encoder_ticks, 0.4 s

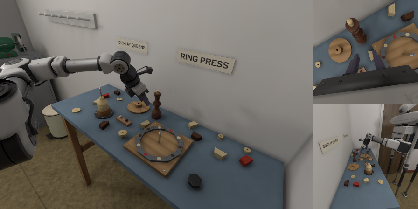R joints -62 92 80 126 100 75 -40, 717 -51 141, 43 -20 -88, -43 -90 -1, 39. Torso joints 648. Base. Camera 189 -365 498, 77 36 -52, 45 -89 5
1341,3099,2953,3484,3185,2906,1591,39,648,0,0,2048

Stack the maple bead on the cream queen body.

1526,3111,3003,3431,3255,2911,1452,42,648,0,0,2048
